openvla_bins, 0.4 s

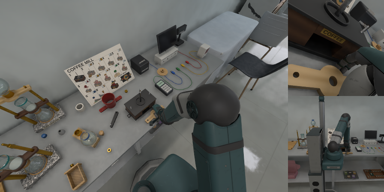R 83 132 835, 0 54 84, -22 -82 53, 86, tips 15 -3 124, 21 97 126, 4 99 125. Base. Head 50 57. Camera 788, 0 -54 -84

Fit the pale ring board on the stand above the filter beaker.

128 128 128 128 128 128 125 128 138 128 128 119 128 128 117 128 128 128 128 128 128
